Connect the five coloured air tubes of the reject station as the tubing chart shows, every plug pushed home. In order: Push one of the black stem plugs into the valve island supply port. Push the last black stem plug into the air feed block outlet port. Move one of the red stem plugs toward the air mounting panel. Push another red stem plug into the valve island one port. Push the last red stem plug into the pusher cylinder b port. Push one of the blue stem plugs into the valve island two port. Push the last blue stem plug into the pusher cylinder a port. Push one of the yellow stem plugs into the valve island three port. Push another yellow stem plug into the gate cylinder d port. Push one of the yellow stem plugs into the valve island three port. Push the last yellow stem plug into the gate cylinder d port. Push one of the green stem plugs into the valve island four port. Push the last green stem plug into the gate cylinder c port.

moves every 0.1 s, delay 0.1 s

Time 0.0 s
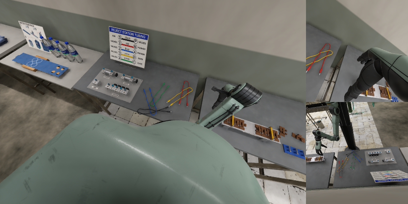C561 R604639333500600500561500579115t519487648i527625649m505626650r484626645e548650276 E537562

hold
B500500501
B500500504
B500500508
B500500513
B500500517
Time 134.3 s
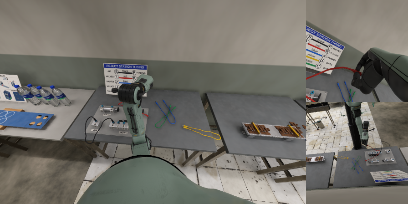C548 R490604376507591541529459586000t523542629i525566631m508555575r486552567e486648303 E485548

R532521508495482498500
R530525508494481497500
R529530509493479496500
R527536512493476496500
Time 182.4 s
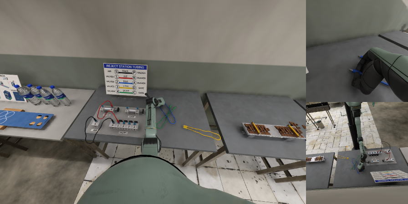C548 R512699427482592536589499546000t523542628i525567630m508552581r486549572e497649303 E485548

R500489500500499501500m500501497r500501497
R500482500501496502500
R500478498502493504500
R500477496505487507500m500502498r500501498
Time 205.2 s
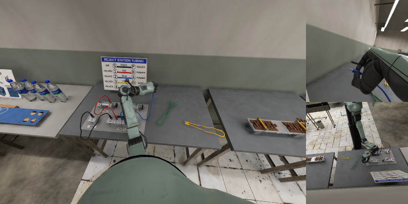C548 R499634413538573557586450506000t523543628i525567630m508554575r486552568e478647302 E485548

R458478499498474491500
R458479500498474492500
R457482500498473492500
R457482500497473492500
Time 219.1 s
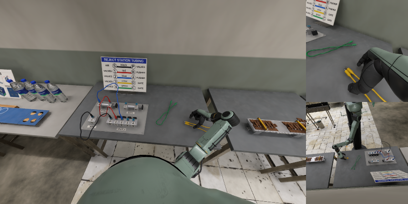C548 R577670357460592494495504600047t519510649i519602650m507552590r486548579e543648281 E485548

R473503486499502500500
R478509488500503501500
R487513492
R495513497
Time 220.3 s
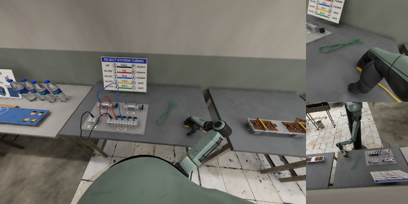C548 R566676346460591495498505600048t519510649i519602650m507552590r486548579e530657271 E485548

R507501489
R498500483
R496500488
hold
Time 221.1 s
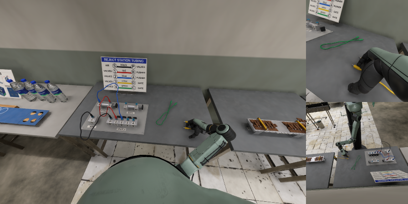C548 R568677341460591495498505600048t519510649i519602650m507552590r486548579e531658269 E485548

R496510498502501500500t501508488i501492487
R496512499502501500500t502511481i502489483
R497511502502501500500t501510485i502491488
R498507504t501509492i502491494
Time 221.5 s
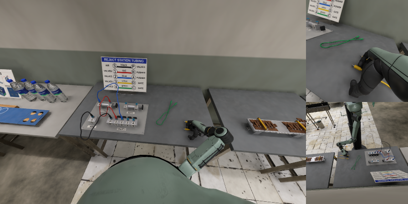C548 R567681341459591499500501600031t521521633i521591634m507552590r486548579e528659266 E485548

R499504507t501509498i502491499
R499502508t501509499i501495500
R500501505i500495500
Rt500501500i500496500
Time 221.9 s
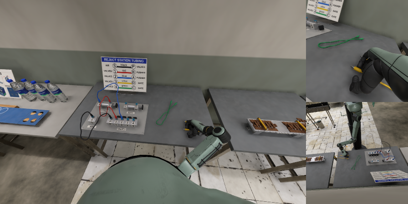C548 R566683344459591499500501600016t522531629i523582631m507552590r486548579e527659267 E485548

R500500500
Rt499501500
Rt500503500i500497500
R500501500t500504500i501495500
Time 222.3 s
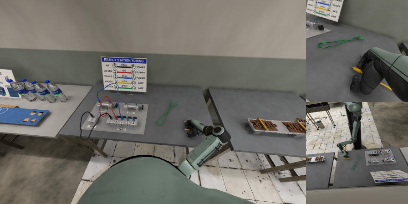C548 R566683344460591499500501600013t522533629i523578631m508552590r486548579e528659267 E485548

Rt500504500i501495500
Ri501495500
Rt500503500i500495500
Ri500495500
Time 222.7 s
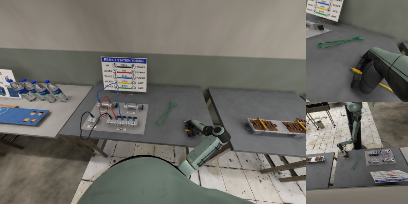C548 R567683344460591499500501600006t523537629i524572631m508552590r486548579e528659267 E485548

Rt499503500i500495500
Ri501495500
Rt499504500i500498500
Rt501507496i502492495m500500498r500501499
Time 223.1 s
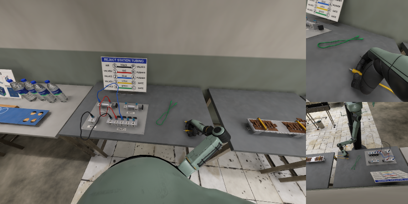C548 R567683344460591499500501600001t522539629i525568631m508552590r486548579e528659267 E485548

Rt502516492i503485490m500500496r500500497
Rt503519489i504481487r500500496
Rt502514493i502486492m500500496
R500499500t502511495i502488494m501500496r500500497
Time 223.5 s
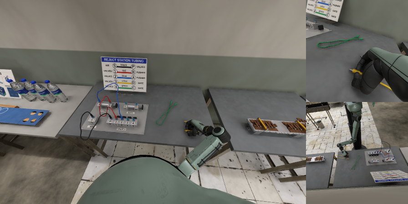C548 R566683344460591499500501600000t522542627i525566630m508552586r486548576e527659267 E485548

R500494500t501510496i501490495r500500497
R500488501501500500500m500500496r500501497
R501479504503500500500m500500496r500501497
R503471509505500500500r500501497
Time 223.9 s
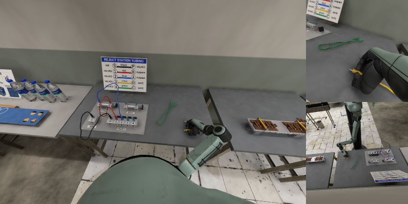C548 R566679344460591500500500600000t522542628i525566630m508552581r486549573e528659267 E485548

R505458518509499499500t502510495m500500497r500501497
R506446525513498499500
R505442527516497500500m500501498r500501498
R504442526517497501500t503513494i502488493r500501498
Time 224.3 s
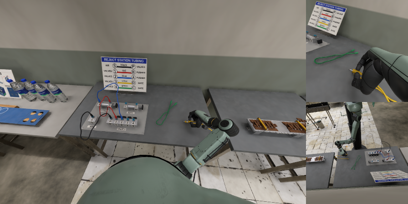C548 R569659354461591514498484599000t522542628i525566630m508552577r486550569e534656272 E485548

R502441523517496501500t503515492i503486491m500502499r500502498
R500440521517496501500t503517491i503484490m500501499r500501499
R498439519517496501500t503519489i504482488
R497438516518495502500t504522488i505480487
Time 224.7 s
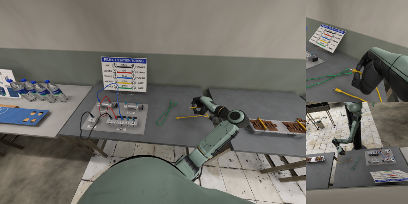C548 R569632365459584534492459591000t522542628i525566630m508554576r486552567e543650278 E485548

R494438513517494502500t504523487i504479486
R492438511516493501500
R488437510517492500500
R485438509516491500500
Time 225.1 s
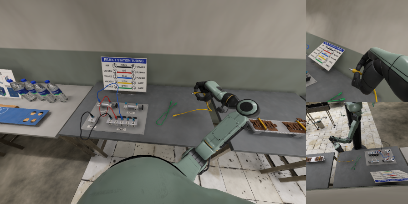C548 R566604371454573550484438577000t523542628i525566630m508554576r486552567e551642284 E485548

R481440508516488499500
R478441508516486497500t503521488i504480486
R474442509515485496500
R469445511515483494500t504522487i505479485
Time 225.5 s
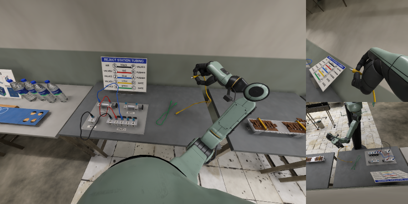C548 R557576375446563556469423556000t523542628i525566631m508554576r486552567e557632293 E485548

R463451514516481490500t504521488i504480487
R458457518516480487500i505480486
R454466521516480486500t504522487i505479486
R451476523516481486500
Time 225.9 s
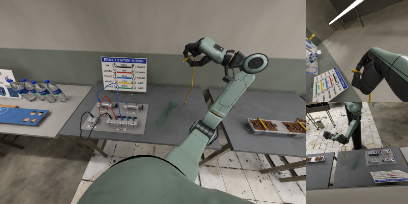C548 R540555382440559554443421524000t523542628i525566630m508554576r486552567e559615308 E485548

R449490526518484486500
R448502528519486488500
R450517529518491491500
R455532528517497494500
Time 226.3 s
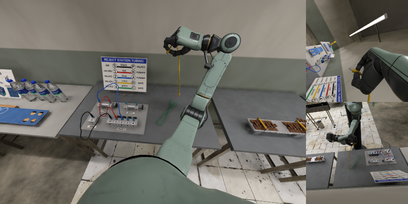C548 R517552394439557555427433487000t523542628i525566631m508554576r486552567e549604324 E485548

R462544524515503496500
R469552519513507497500
R475557513511510498500
R479559509510512498500
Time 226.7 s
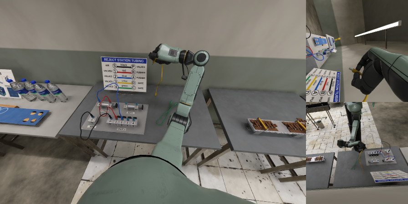C548 R501573405446547569421442478000t523542628i525566631m508554576r486552567e534619323 E485548

R482558502509512497500t503521488i505480486
R484557496508511496500
R483556490509510495500t503519489i504482488
R480556484509508493500t503521488i505480486
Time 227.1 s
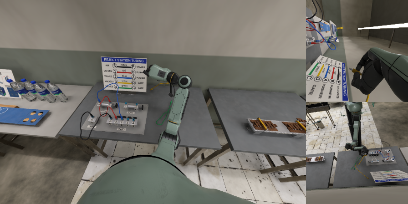C548 R493598406461539584415449485000t523542628i525566631m508554576r486552567e522641308 E485548

R477554478508505490500t503517490i504483489m500501498r500501498
R474552472507501488500t502513493i503487492
R471547468506496488500t501510495i502490494r500501499
R469540468505490489500r500500501
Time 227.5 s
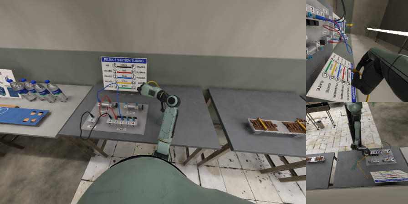C548 R483622396472533590408465484000t523542628i525566631m508555574r486552566e510657286 E485548

R467534467504485490500t501513494i502488493m500499501
R466529466504481490500t502515492i503486491r500499501
R466525465504477491500t502517491i503484490
R468523463504474492500t503520490i504482488m500500501
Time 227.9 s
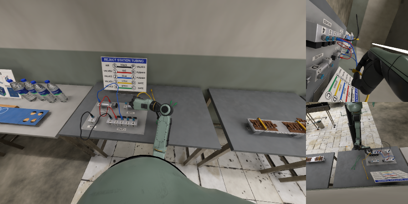C548 R467636380456532584410482460000t523542628i525566631m508554575r486552567e504662274 E485548

R471525463505474494500t503522488i504480486
R473528466505475496500t503523487i504479485
R478529475504480497500
R486527490502489498500
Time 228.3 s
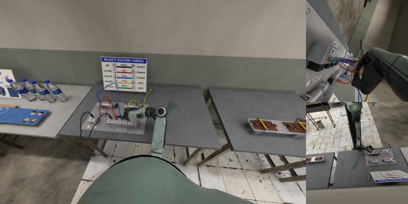C548 R453648364431530566429494430000t523542628i525566631m508554576r486552567e501663272 E485548

R492519499
R497508501
R500502500499499500500t503521488i504480486
Rt503517491i504484489m500500499r500501499
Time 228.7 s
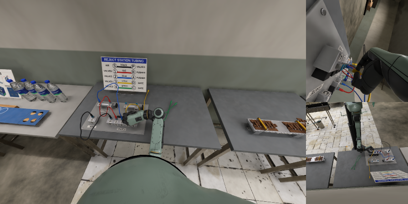C548 R450655363428530562434495425000t523542628i525566631m508554576r486552567e500663271 E485548

Rt502513494i502487493m500501498r500501498
Rt502510495i502490494r500501499
Rm500501500
Rm500499501r500500501
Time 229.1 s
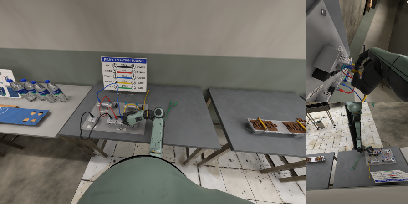C548 R450655363427530562434495425000t523542629i528566631m508555574r486552566e500663271 E485548

hold
hold
hold
hold
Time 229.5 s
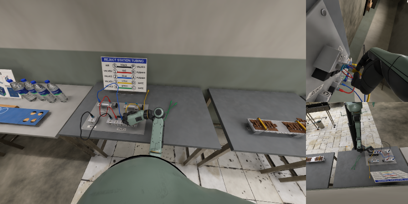C548 R450655363427530562434495425000t524542628i525566631m508554575r486553567e500663271 E485548

hold
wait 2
R509491496
R520482492500501501500
R532477486500502502500t502511495i502489494m500500501r500499501
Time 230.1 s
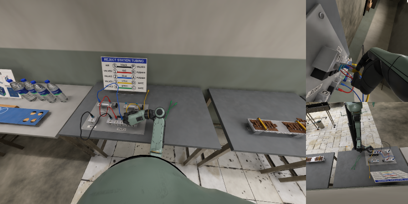C548 R453652361427530562434495425000t524542628i525566631m508554575r486553567e501663271 E485548

R540476480500504503500t502514493i503487492
R545479477500506504500t502516491i503485490
R546483475500508506500t502518490i504483489
R545486472500510508500t502521488i504481487
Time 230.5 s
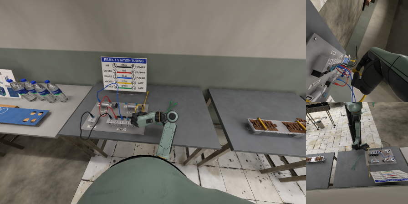C548 R471642352431526567429491430000t524542628i525566631m508554576r486552567e504664267 E485548

R542486470500511508500t503523487i505479485
R539485467501511508500
R535485466502511508500
R526488471502510507500
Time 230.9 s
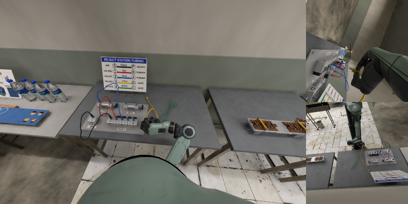C548 R490636339441518578420482443000t524542628i525566631m508554576r486552568e503666254 E485548

R517491479502507505500
R508495489501504503500
hold
Rt502521488i504480486
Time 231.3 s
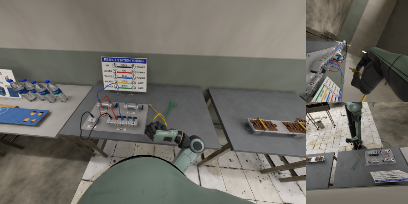C548 R497632331447513584416478451000t524542628i525566631m508554576r486552568e499666247 E485548

Rt502517491i504483489m500501499r500501499
Rt501513493i503487492m500501497r500501498
Rt501510495i502490494m500501498
hold
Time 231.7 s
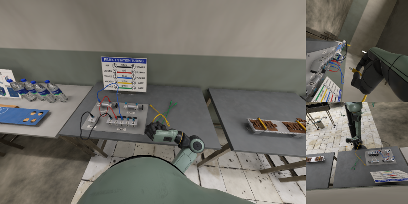C548 R497632331447513584416478450000t524542628i525566631m508555574r486552566e499666247 E485548

Rm500499501r500500501
hold
hold
hold
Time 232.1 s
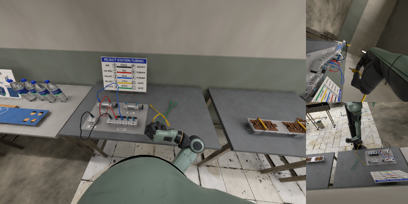C548 R497632331447513584416478450000t524542628i526566631m508554574r486552567e499666247 E485548

hold
hold
hold
hold
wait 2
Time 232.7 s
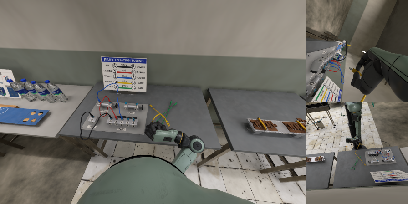C548 R497632331447513584416478450000t524542628i526566631m508554574r486553567e499666247 E485548

hold
hold
hold
hold
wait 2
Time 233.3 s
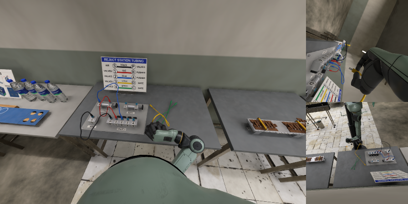C548 R497632331447513584416478450000t524542628i526566631m508554574r486553567e499666247 E485548

hold
hold
hold
hold
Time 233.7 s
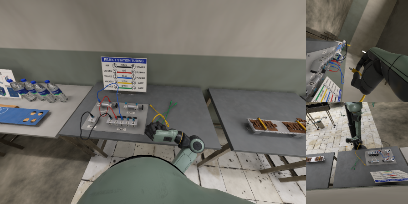C548 R497632331447513584416478450000t524542628i526566631m508554574r486553567e499666247 E485548

hold
hold
hold
hold
